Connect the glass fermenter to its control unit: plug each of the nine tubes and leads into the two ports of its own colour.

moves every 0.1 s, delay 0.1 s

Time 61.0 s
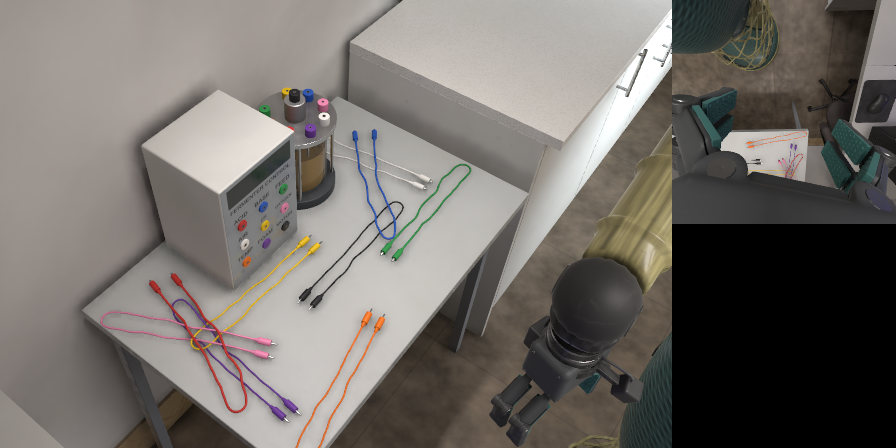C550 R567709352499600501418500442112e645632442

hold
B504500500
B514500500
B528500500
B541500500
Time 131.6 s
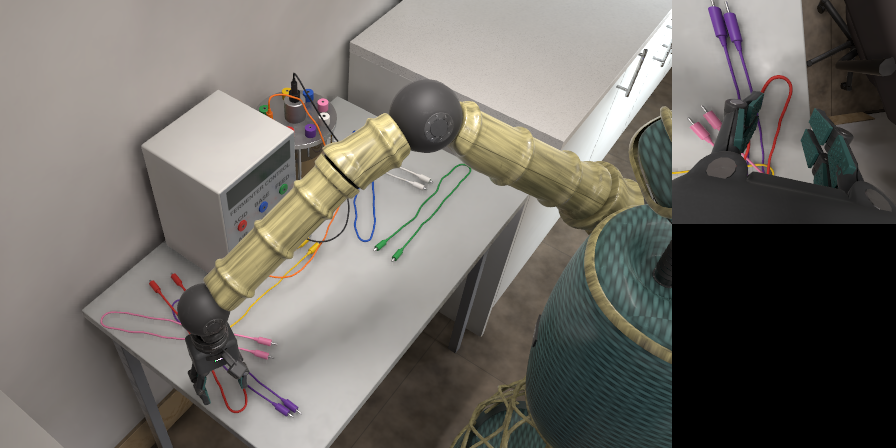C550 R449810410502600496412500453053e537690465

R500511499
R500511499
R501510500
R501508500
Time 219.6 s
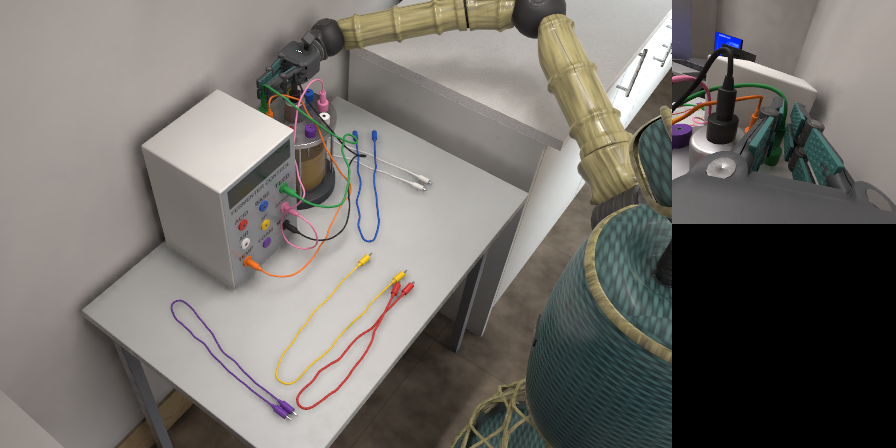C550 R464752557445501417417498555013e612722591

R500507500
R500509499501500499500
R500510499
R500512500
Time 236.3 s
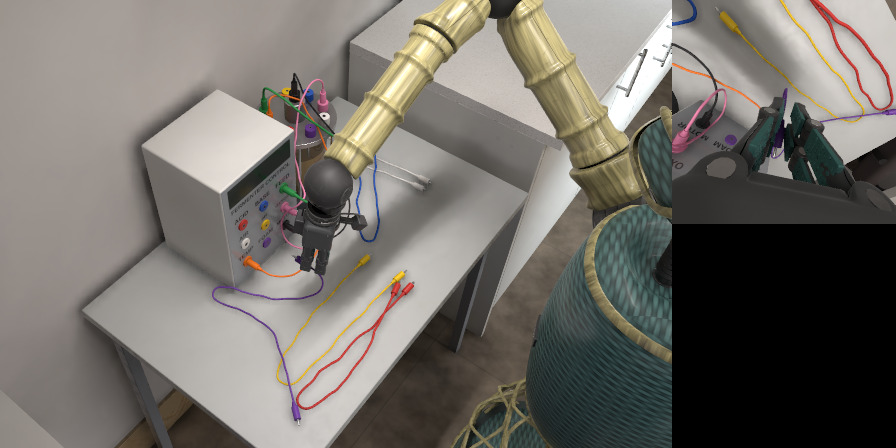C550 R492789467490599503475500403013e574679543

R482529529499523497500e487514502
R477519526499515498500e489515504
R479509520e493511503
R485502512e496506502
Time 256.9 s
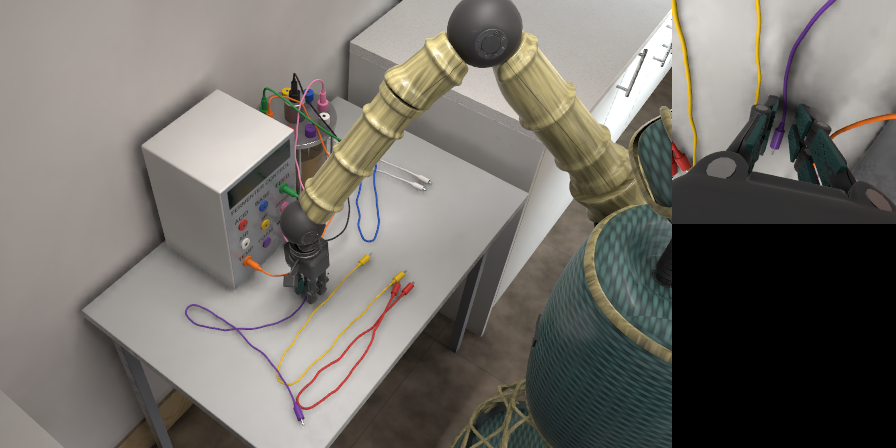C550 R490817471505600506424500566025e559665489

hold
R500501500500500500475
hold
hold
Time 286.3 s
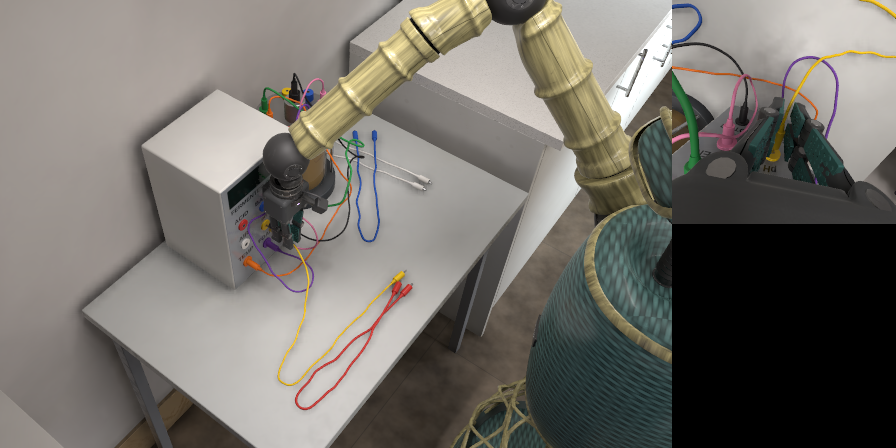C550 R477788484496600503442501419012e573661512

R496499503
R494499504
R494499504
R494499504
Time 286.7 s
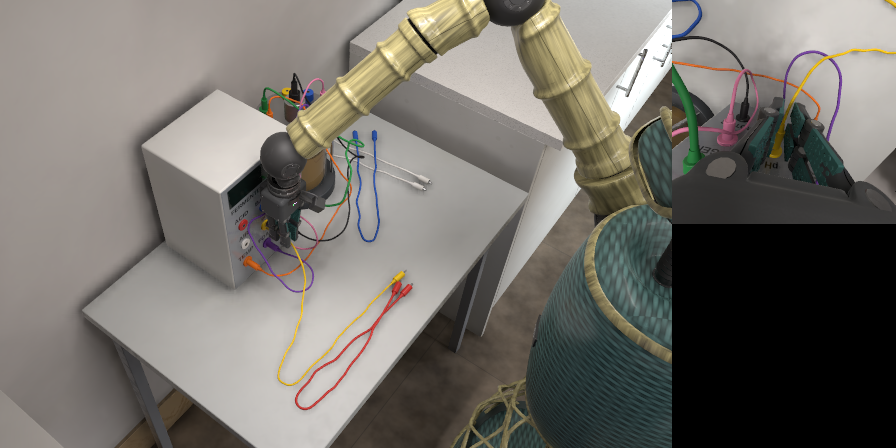C550 R476788485496600504442501419012e572661512

R493499505
R492499505
R493499505
hold
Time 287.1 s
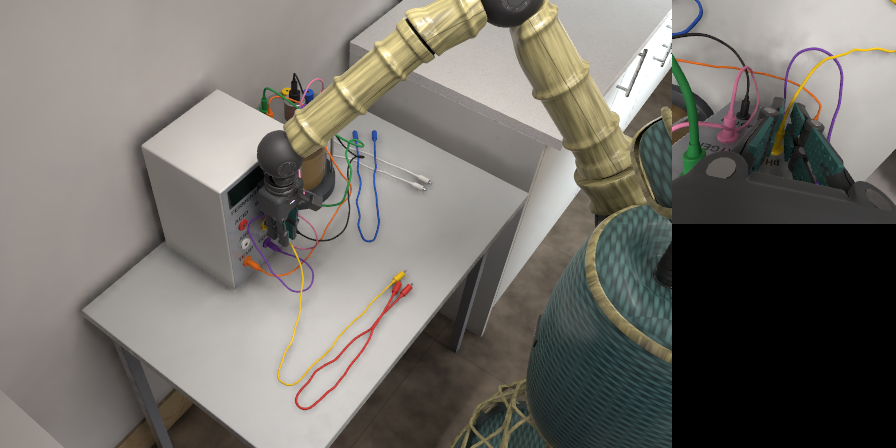C550 R475788486497600503442501419012e571662512

hold
R496500502
R499500500
R500500499
R501499499501500501514
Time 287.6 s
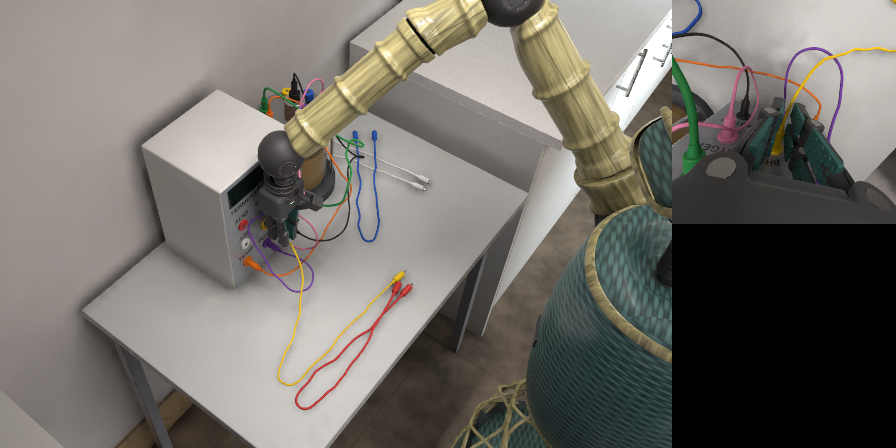C550 R475788486496600504442501419012e571662512

R501499499
hold
hold
hold
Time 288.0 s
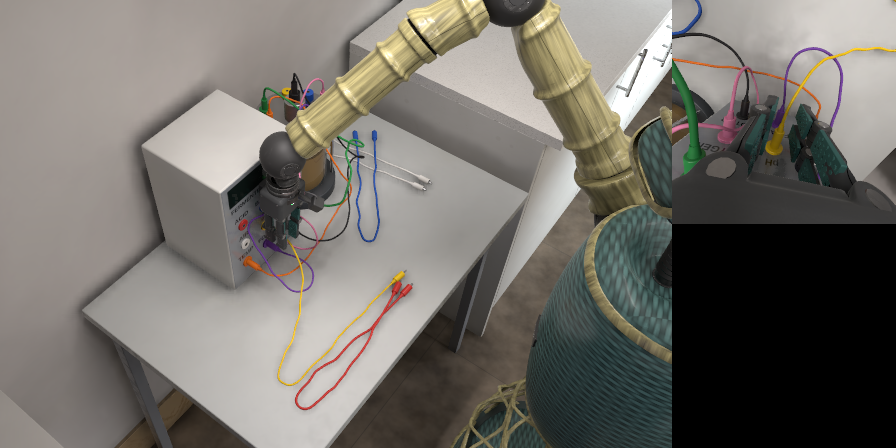C550 R475788486495600504442501419027e572661511

hold
R504489497e507496503
R507478494e514490502
R509470488500502500500e517486495
R510469478500504500540e516484487
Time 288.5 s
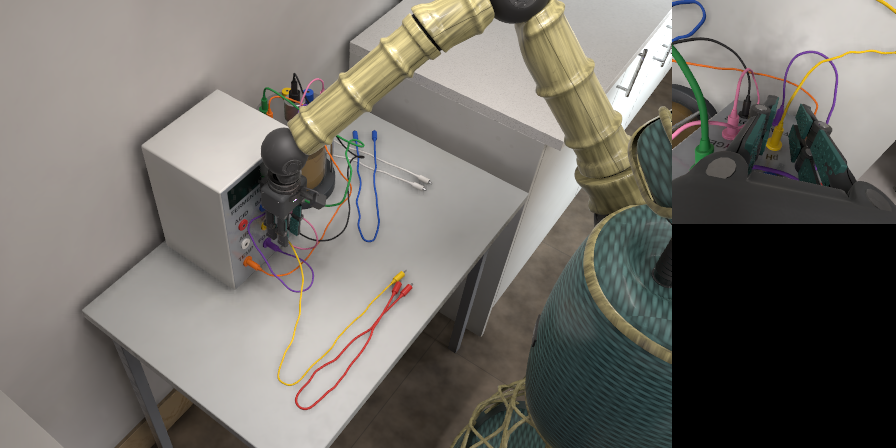C550 R477784485495600504442501419027e575659511

R511476465500510499500
R514484457499516498500
R518492462500520498500
R524497476501523497500
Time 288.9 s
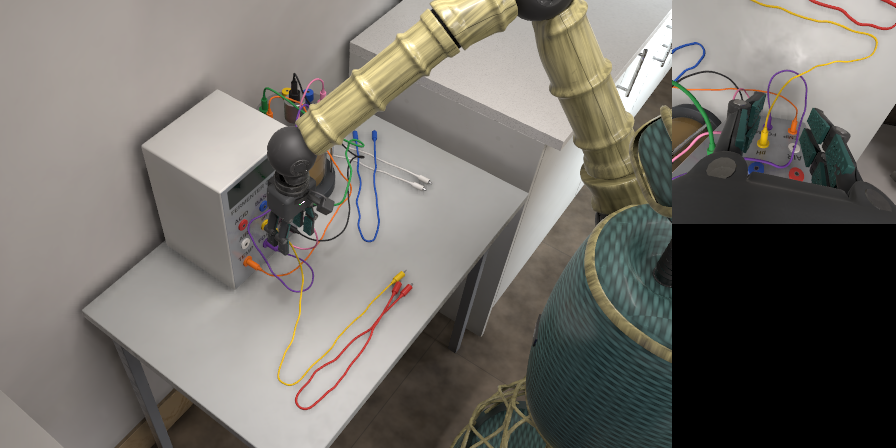C550 R481773471497600505430501428068e580652500

R533500491502529496500e517485469
R540503501502534495500
R544508503501536494500
R544511502501537494500
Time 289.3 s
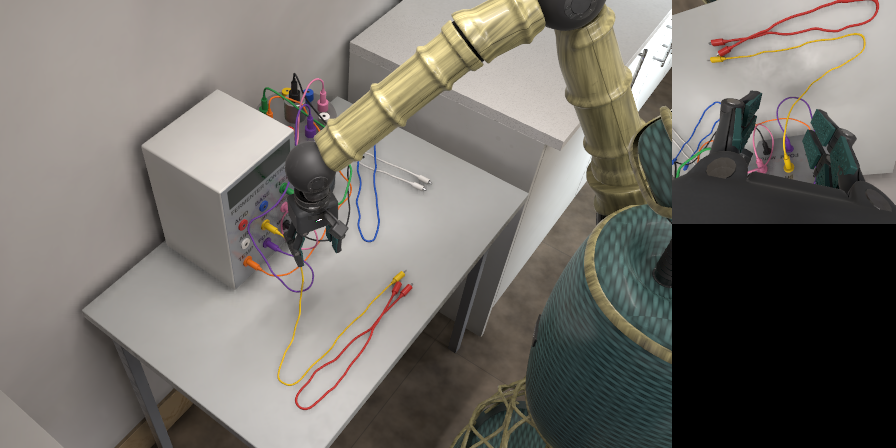C550 R495773465504600507407506464067e587645485

R544514503500537495500e517491479
R544517505498537496500e516493488
R542522510497536499500e515494492
R539528514498534502500e514494495
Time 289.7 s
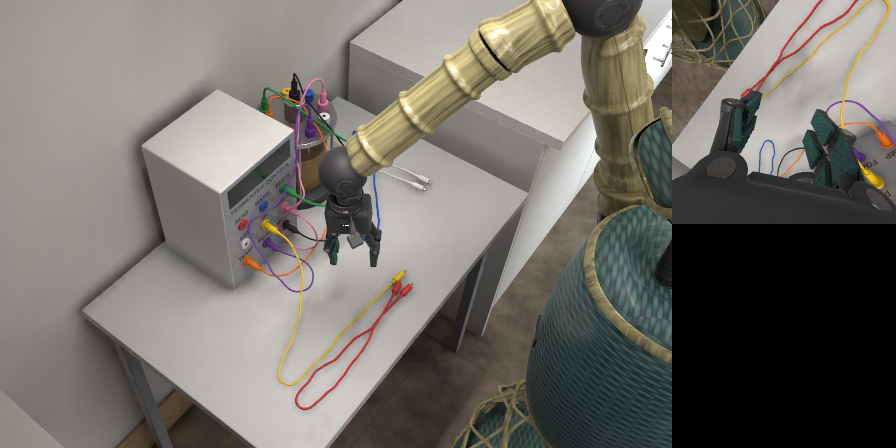C550 R515779466513599501403513520067e595641475

R536533517499531507500
R531537519500526511500
R521539515500517510500
R510539508501508506500
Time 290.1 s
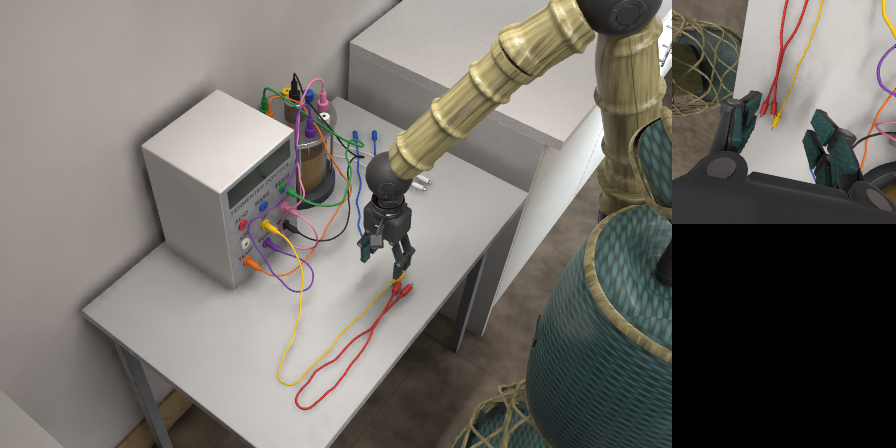C550 R530793473502600495421505562067e600639474

R502532503501503503500
R500520499
R501510499
R500505500
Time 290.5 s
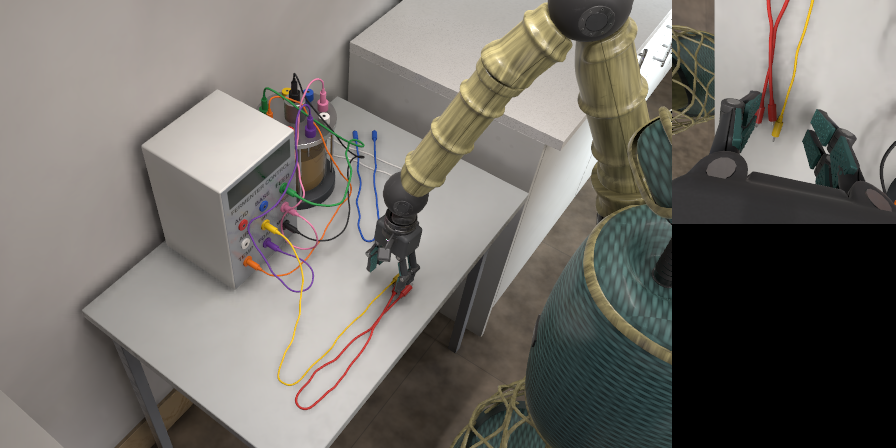C550 R533807475495600495426500568067e591643475

R499503499
R500501499
hold
hold
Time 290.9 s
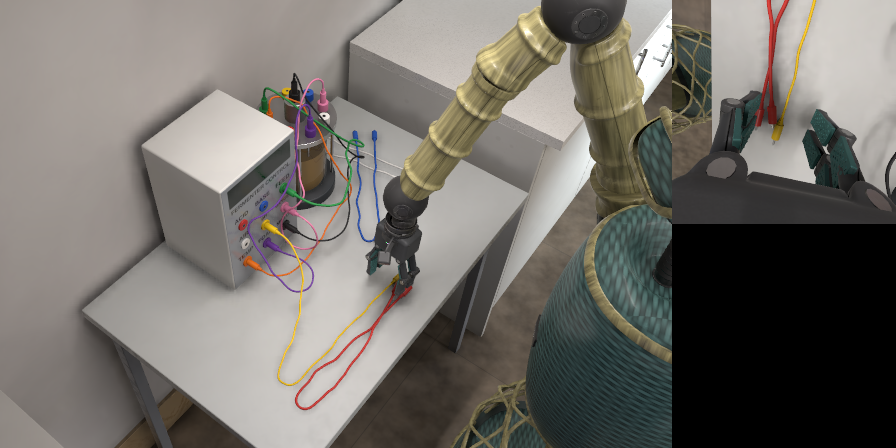C550 R533809475495600495426500567067e589643475

R495502495500500499460
R490504490500500499460
R489506488500500500460
R489505488500501500466
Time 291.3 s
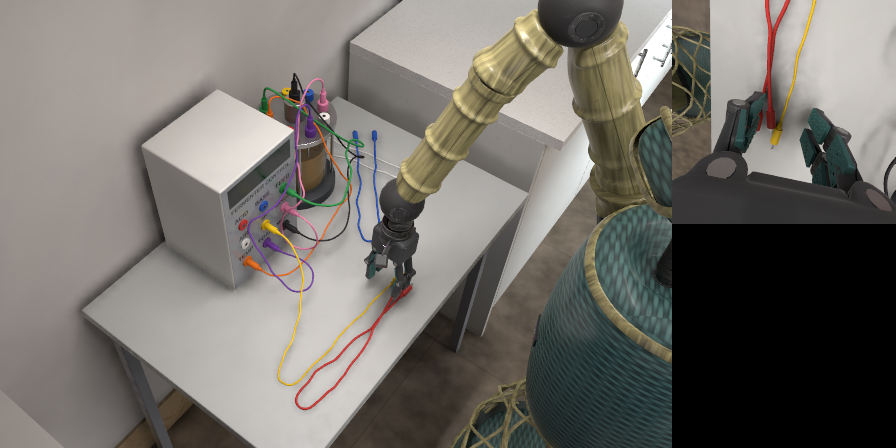C550 R531810473496600495426500567048e587644473

R489505489e490505496
R490506489e489506498
R494509493e489506499
R498510497e489506500
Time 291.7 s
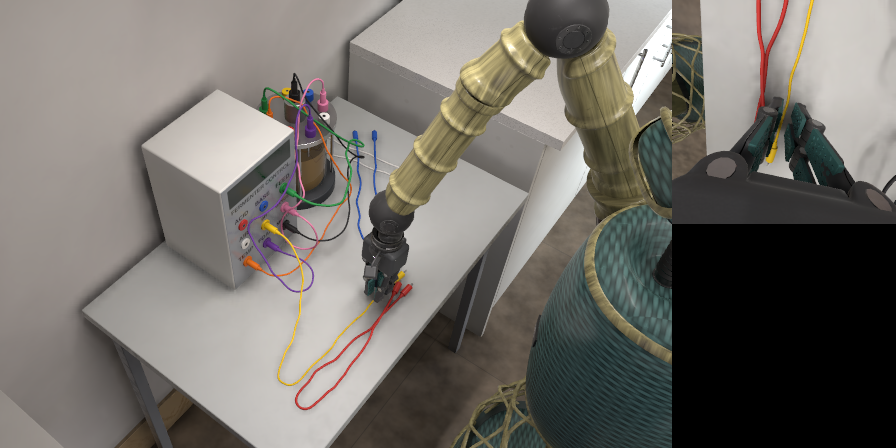C550 R526812468497600496427500568015e582647470

R500510499e491506502
R500508500e492505502
R499506500e494504501
R499505500e495503500
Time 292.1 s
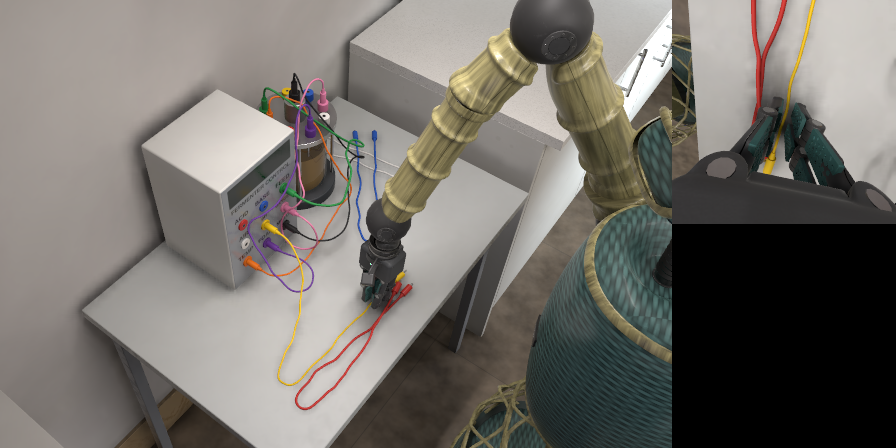C550 R526816467496600495427500568015e578649471

hold
R501502500500500500493
R501502500500500500486
hold
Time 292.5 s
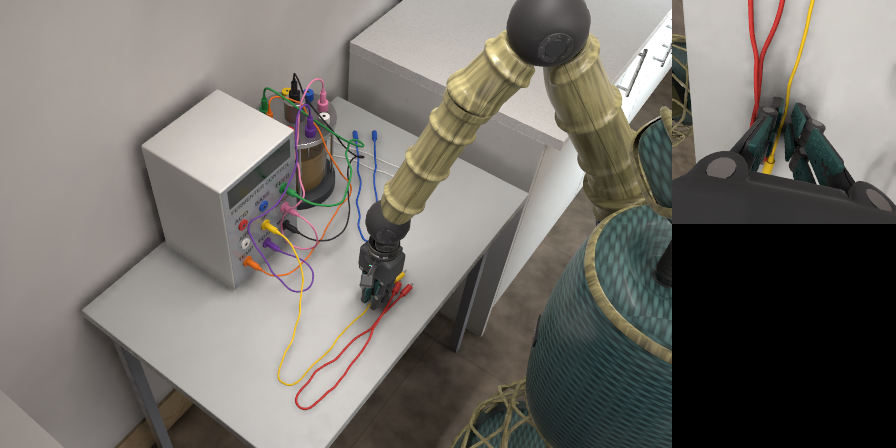C550 R525817467496600496427500568014e577650470

hold
hold
hold
R498496499
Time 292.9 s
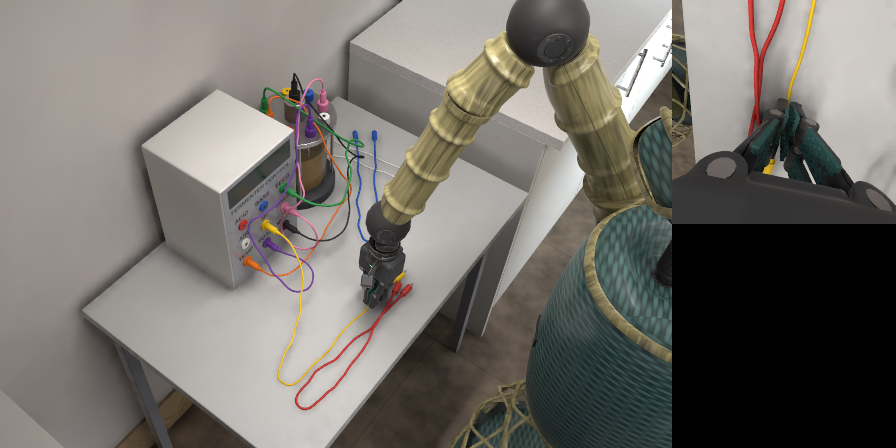C550 R525818467496600496427500568003e577650470

R495492498
R488492496
R482495494
R479499493
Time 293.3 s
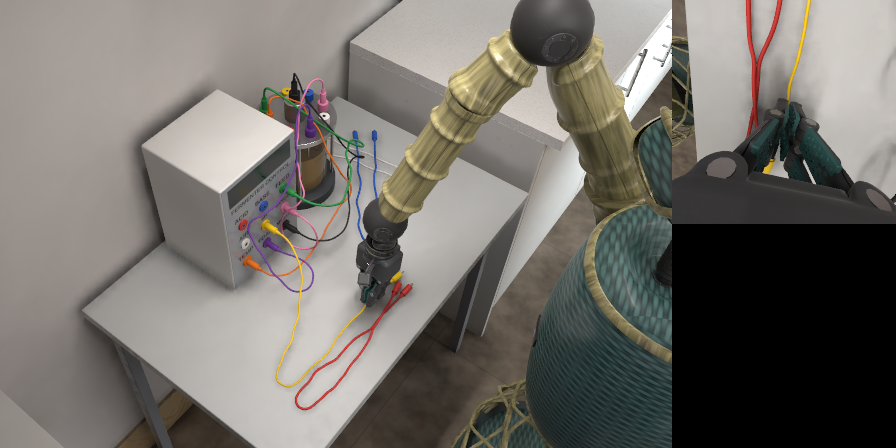C550 R523815467496600496427500568003e578650469

R480502493500500501500
R486504495
R492506497500500501512
R497504499
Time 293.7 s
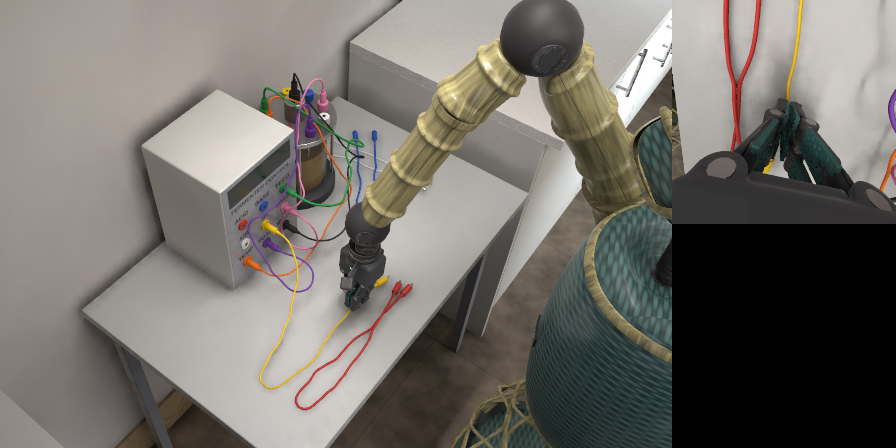C550 R515816464496600496427500568003e574652466

hold
hold
R500499500
R500493500
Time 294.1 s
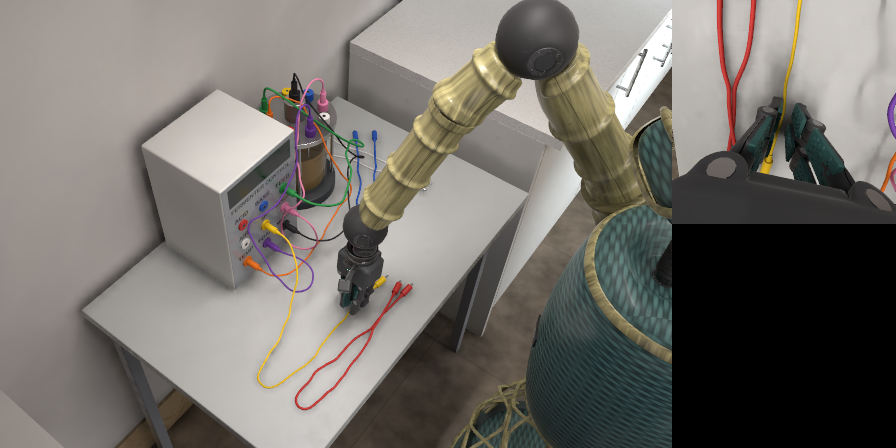C550 R514817464495600496427499568015e573653466

R502487502500500499540
R509486509501500498540
R514488516502500498540
R516491517503500497535
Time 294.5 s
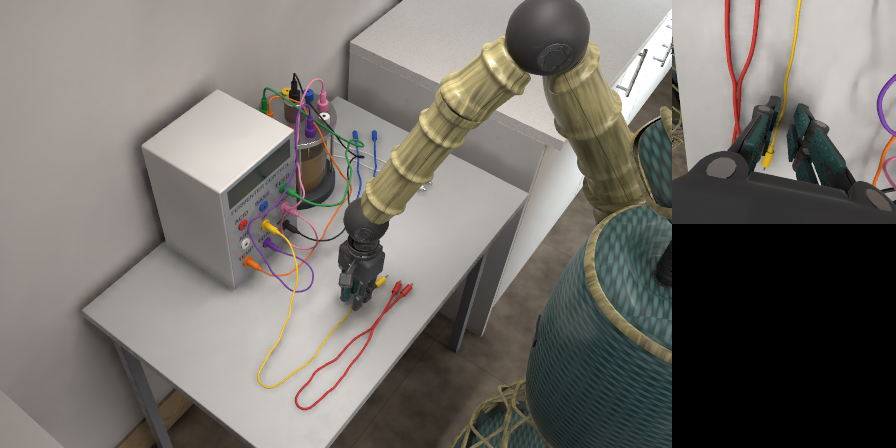C550 R516812466497600496427500568032e577650466

R514491515503500497500
R510494510e507496499
R505497506501500499500e504497501
R502499503e501499500
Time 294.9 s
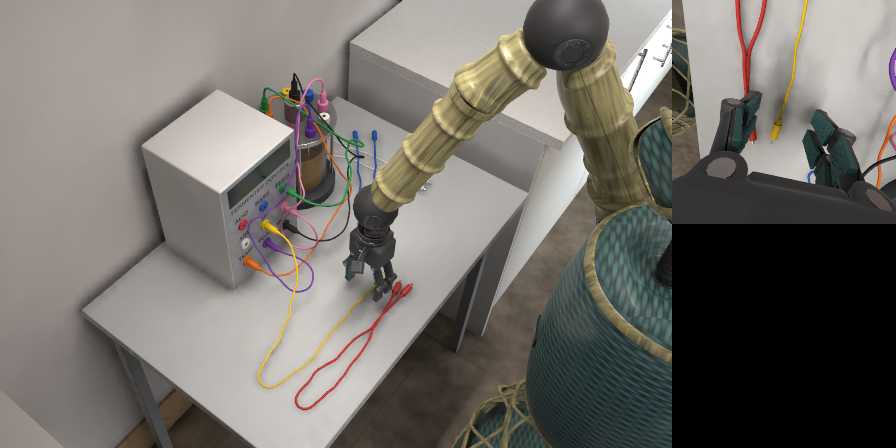C550 R522809472500600500427500568066e582647465

R500500501501500500500e500500499
R500500500
hold
R500500500500500500460
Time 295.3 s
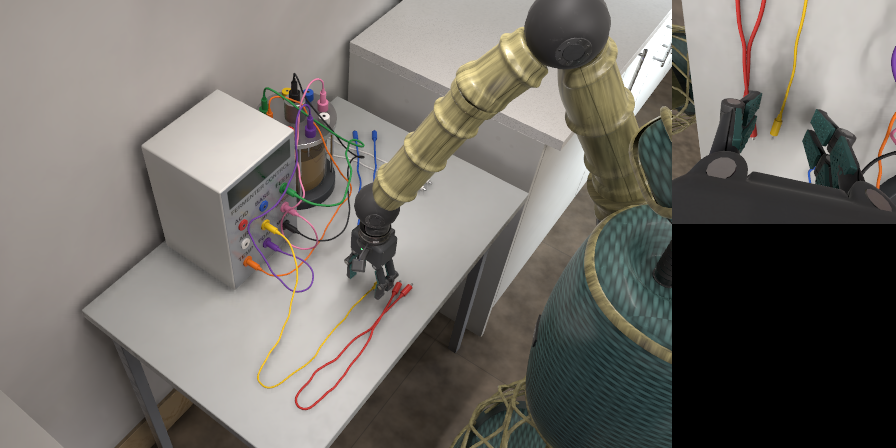C550 R522809473500600501427500568066e582647465

R501503501500500500460
R503507502500500500461
R504509502500501500500
R504509502
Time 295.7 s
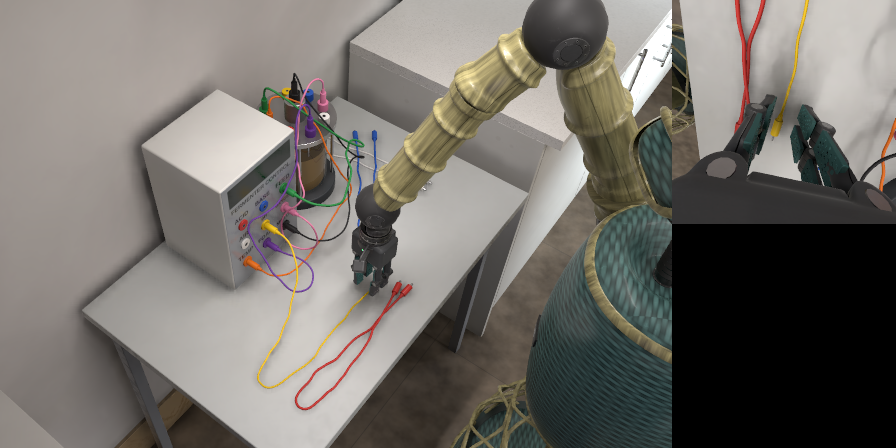C550 R523810473500600501427500568024e581648466

R503510501
R501511500
R500511500
R500509500
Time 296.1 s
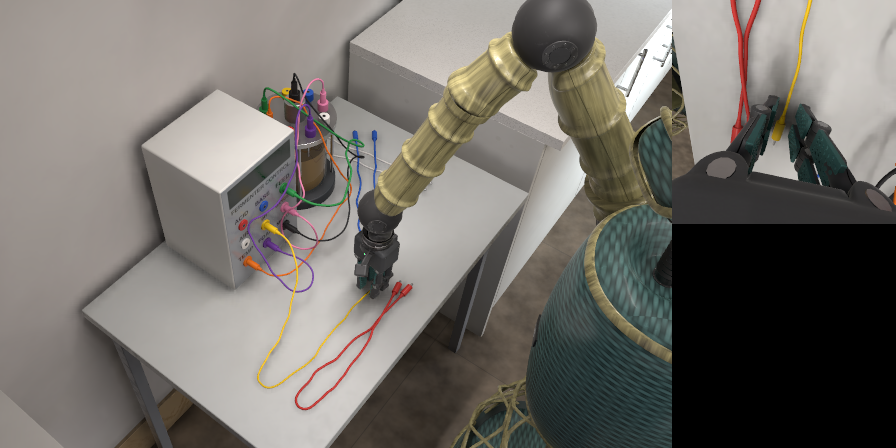C550 R524815474500600500427500569026e577650466

R500506499
R500504499
hold
hold
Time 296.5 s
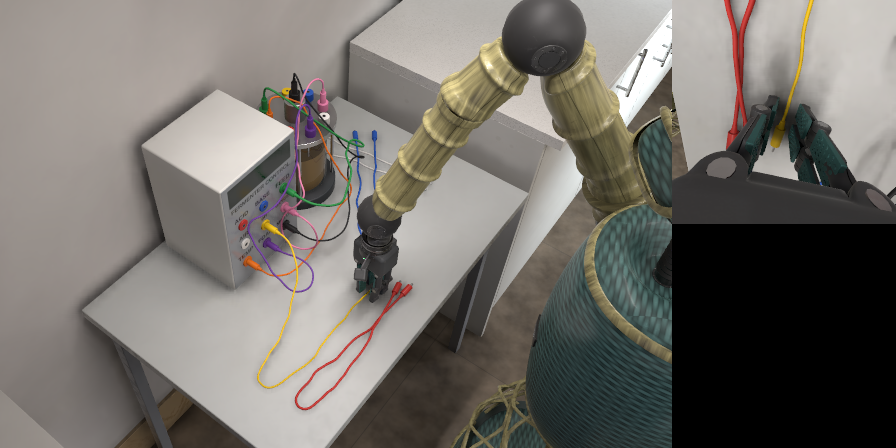C550 R524818473500600501427500569026e575651466

R500502500500500500475
hold
hold
R500501500
